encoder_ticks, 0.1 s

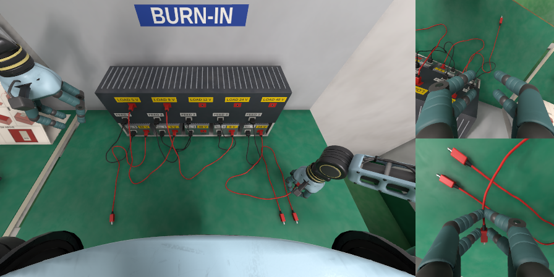R joints 71 88 -110 129 63 -61 9, 296 -331 52, 0 0 -100, 78 63 0, 0, tips 19 -6 130, 19 5 131, -19 10 130, -19 -12 130. L joints 107 80 -87 116 102 -107 -28, 389 349 348, 0 0 -100, -42 91 0, 28, tips 18 22 131, 19 -22 131, -19 -22 131, -19 22 131. Torso joints 764. Base. Head 0 57. Camera 122 0 652, 55 0 -84, 0 -100 0
2855,3044,799,3511,2763,1352,2152,0,19,-6,130,19,5,131,-19,10,130,-19,-12,130,3269,2962,1059,3366,3206,832,1732,28,18,22,131,19,-22,131,-19,-22,131,-19,22,131,764,0,0,2048,2047,2692

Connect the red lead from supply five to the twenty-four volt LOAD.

2857,3046,801,3513,2766,1348,2151,0,19,34,94,19,-43,66,-19,-39,71,-19,38,73,3269,2962,1059,3366,3205,833,1732,29,18,22,131,19,-22,131,-19,-22,131,-19,22,131,764,0,0,2048,2047,2692
